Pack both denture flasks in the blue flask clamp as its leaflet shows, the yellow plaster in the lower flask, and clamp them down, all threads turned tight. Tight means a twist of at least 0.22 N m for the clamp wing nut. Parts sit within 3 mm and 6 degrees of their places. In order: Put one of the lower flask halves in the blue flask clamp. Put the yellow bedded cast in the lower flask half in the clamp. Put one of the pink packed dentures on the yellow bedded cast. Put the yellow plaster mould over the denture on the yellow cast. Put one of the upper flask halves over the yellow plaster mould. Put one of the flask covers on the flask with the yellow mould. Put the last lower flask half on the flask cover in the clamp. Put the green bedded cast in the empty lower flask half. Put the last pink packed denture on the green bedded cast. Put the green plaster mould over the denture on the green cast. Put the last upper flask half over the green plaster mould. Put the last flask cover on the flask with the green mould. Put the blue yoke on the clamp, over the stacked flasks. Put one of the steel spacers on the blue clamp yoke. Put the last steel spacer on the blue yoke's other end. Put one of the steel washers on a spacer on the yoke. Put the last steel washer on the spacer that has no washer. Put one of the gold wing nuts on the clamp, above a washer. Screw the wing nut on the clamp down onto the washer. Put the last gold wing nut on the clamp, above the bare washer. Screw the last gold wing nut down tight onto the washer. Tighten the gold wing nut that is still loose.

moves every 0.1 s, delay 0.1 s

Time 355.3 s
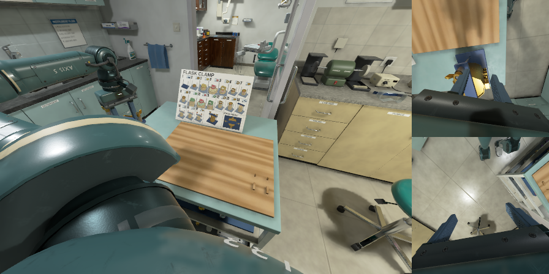C541 R607550236500600500439500579110e588486164 L425580369500600500435500424048e395525301 E550540

L491497518
L497491509
L499486502
L500483499
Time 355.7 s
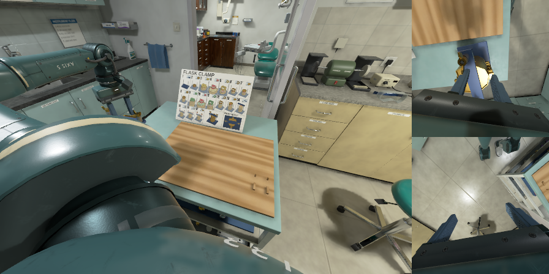C541 R607550236500600500439501579110e588486163 L421578375500600499435499424048e397525304 E550540

L501486499
hold
L500499500
hold
